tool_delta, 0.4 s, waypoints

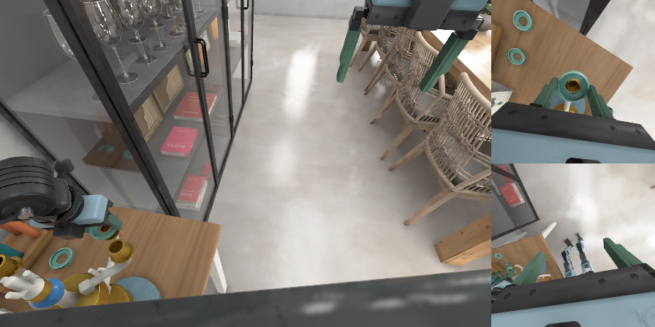R 209 166 318, 1 100 0, 97 -1 -25, 110. L -322 467 220, -2 98 19, 99 0 10, 57. Base. Camera 668, 0 75 66, 100 0 0

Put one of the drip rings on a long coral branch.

R500500500 L499500508500500500494 B500500500
